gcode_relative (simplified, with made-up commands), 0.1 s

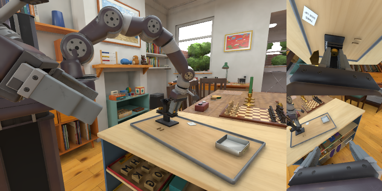R 372 53 277, 36 70 -62, 88 -47 -3, 94. L 224 619 97, -37 8 -93, -24 -97 2, 25. Base. Camera 586 -56 326, -65 74 -18, 76 65 -3

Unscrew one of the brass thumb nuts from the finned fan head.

T2 G91 G1 X1.0 Y-0.4 Z0.0 A0.1 B-0.1 C-0.2 S33.2
